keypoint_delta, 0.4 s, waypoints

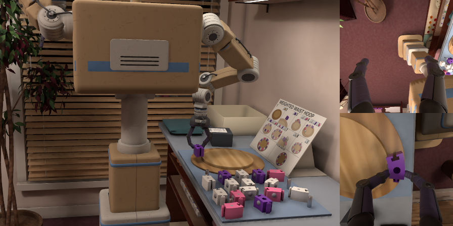R 152 543 1625, -2 100 -3, -100 -2 -6, 27, tips 0 -21 145, 0 23 146. L -456 101 1562, 0 100 0, 98 0 21, 126, tips 0 75 146, 0 -74 147. Base. Camera 1390, 1 23 97, 100 -4 0

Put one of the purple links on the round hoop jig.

R500510500486500499515500501t500532484i500453472 L500500500500500500500500500 B500500500
